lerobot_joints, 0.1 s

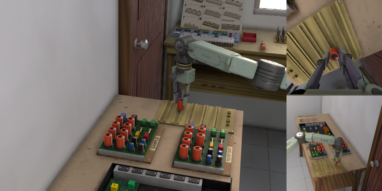R joints 0 106 93 74 74 91 -96, 705 -375 49, 0 0 -100, 38 -93 0, 26. Torso joints 568. Base. Camera 1544 939 809, -40 -81 -43, -90 44 3
{"j1.pos": 0.4, "j2.pos": 105.8, "j3.pos": 93.0, "j4.pos": 73.7, "j5.pos": 74.1, "j6.pos": 91.4, "j7.pos": -96.1, "grip.pos": 21, "t1.pos": 567.9, "forward.pos": 0.0, "left.pos": 0.0, "turn_left.pos": 0.0}

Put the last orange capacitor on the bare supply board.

{"j1.pos": -1.0, "j2.pos": 107.3, "j3.pos": 91.3, "j4.pos": 73.4, "j5.pos": 73.1, "j6.pos": 93.4, "j7.pos": -90.9, "grip.pos": 0, "t1.pos": 568.0, "forward.pos": 0.0, "left.pos": 0.1, "turn_left.pos": 0.0}
